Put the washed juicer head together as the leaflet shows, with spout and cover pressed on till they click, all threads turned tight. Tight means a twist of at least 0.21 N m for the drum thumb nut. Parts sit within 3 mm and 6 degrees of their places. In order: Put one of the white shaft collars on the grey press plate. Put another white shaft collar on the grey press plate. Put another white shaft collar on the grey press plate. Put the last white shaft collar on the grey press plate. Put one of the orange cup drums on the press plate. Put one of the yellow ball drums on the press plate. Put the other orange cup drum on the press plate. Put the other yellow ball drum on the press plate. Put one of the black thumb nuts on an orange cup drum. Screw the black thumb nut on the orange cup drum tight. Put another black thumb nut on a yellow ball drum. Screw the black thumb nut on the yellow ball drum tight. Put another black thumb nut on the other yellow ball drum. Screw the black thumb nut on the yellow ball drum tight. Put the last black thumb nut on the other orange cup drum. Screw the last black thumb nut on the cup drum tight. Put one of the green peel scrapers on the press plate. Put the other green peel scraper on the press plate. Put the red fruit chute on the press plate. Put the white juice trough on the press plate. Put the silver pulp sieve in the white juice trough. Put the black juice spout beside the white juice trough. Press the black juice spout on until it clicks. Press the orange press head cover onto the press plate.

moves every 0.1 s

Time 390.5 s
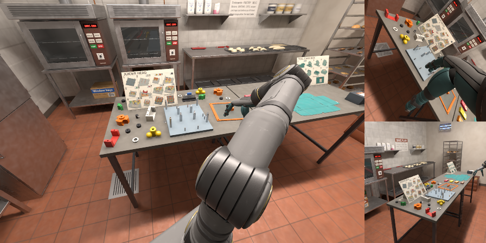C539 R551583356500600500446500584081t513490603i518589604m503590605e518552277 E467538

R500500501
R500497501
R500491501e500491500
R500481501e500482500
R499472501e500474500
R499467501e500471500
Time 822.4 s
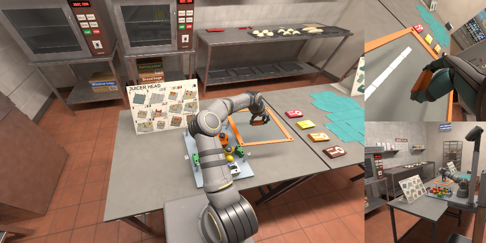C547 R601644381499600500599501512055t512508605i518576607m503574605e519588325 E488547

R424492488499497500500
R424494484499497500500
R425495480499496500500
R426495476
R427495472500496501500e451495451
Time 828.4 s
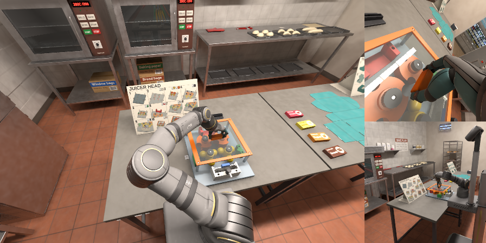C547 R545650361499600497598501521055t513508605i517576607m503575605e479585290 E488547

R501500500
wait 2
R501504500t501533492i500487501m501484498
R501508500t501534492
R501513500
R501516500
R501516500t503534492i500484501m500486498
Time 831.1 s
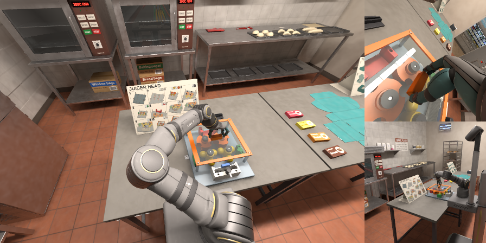C547 R545645361499600497598501521062t513503605i517577608m503578605e479584288 E488547

R499452482t500487499i501511497m500508500
R499454476502500500500t500491499
R499462475t500497500i500508498
R499471478501500499500m500502500
R500482487i500504499
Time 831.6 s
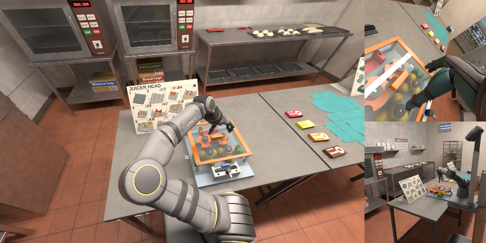C547 R544628353500600500598501521081t513491604i518587605m503586605e479579278 E488547

hold
R501497498500500500500
hold
R501500500i500499500
hold
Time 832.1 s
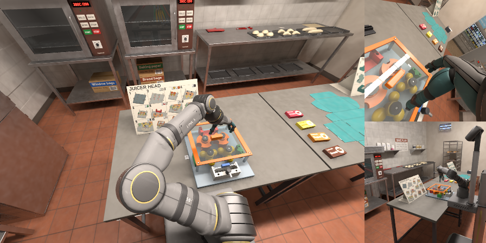C547 R544626351500600500598500521081t513492604i518587605m503587605e478579276 E488547

Ri500499500
hold
hold
hold
hold
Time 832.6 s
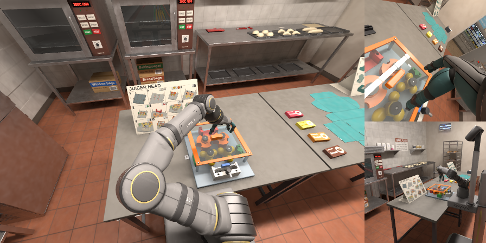C547 R544626351500600500598500521080t513492604i517583606m503587605e478579276 E488547

hold
hold
hold
hold
hold
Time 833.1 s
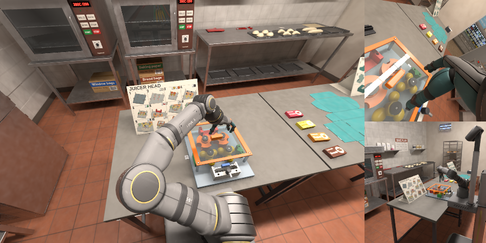C547 R544626351500600500598500521080t513492604i517583606m503587605e478579276 E488547

done
